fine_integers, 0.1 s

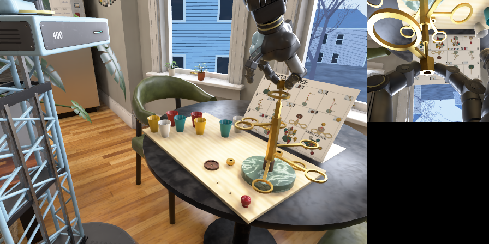R 729 130 345, 38 42 -82, -66 75 8, 17, tips 0 -23 175, 30 94 176, 0 18 177, -30 95 176. Base. Camera 531 -562 513, -11 91 -41, 99 12 -1
72864,12969,34523,-8852,24293,3788,1748,0,-2260,17472,3034,9412,17618,0,1818,17678,-3034,9475,17648,0,0,0

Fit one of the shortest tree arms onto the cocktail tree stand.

72843,12914,32854,-8852,24139,3906,265,0,-357,16673,3034,9417,17613,0,-1038,16326,-3034,9489,17645,-7,1,2
